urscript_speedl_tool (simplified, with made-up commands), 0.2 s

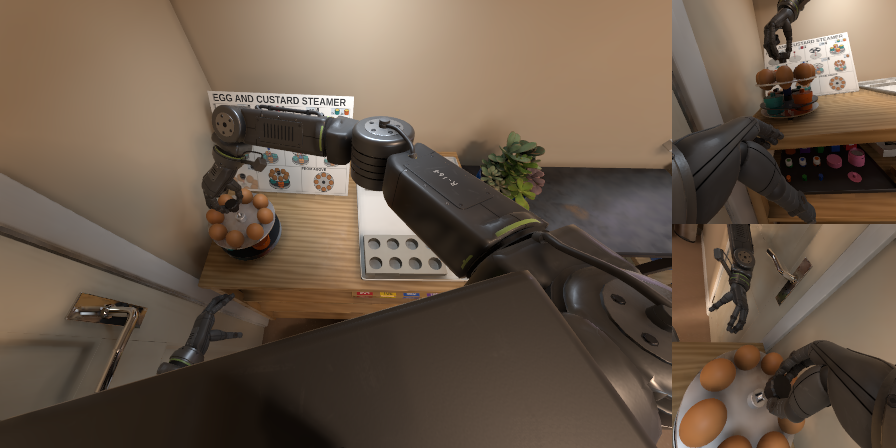R -262 464 324, 1 100 0, -78 1 -63, 25, tips 13 20 104, 20 58 105, 5 58 105, -9 35 47, -18 35 43. L -263 623 84, 48 78 41, 33 27 -90, 81, tips 13 10 103, 18 -89 104, 3 -90 105, -11 -90 102, -24 -88 86. Base. Head -15 60. Camera 631, 0 87 50, 100 0 0

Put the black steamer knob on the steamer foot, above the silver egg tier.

right: speedl(in_tool([0.000, 0.003, 0.003, 0.00, 0.00, 0.00]), a=5)
right: rq_move(223)
right: set_thumb([0.000, 0.000, 0.000])
right: set_index([0.000, 0.000, 0.000])
right: set_middle([0.000, 0.000, 0.000])
right: set_ring([0.000, 0.000, 0.000])
right: set_little([0.000, 0.000, 0.000])
left: speedl(in_tool([0.002, 0.000, 0.001, 0.00, 0.00, 0.00]), a=5)
left: rq_move(0)
left: set_thumb([0.000, 0.000, 0.000])
left: set_index([0.000, 0.000, 0.000])
left: set_middle([0.000, 0.000, 0.000])
left: set_ring([0.000, 0.000, 0.000])
left: set_little([0.000, 0.000, 0.000])
set_base([0.000, 0.000, 0.00])
set_head([0.00, 0.00])
